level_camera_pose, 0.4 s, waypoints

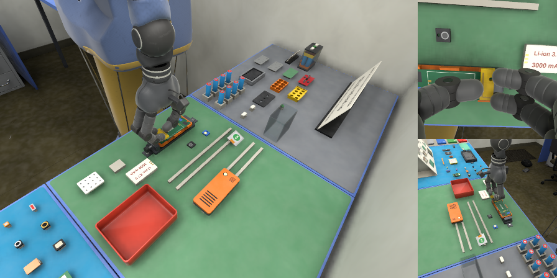R -93 453 417, -2 100 -2, -65 -3 -76, 8, tips 0 -16 159, 15 14 161, -15 14 161. Camera 1325, 6 75 66, 100 -8 0
R477613354498600498435497424008t500500500i500500500m500500500

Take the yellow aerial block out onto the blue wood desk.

R486625346498600498435497424000t500519486i500482489m500482489
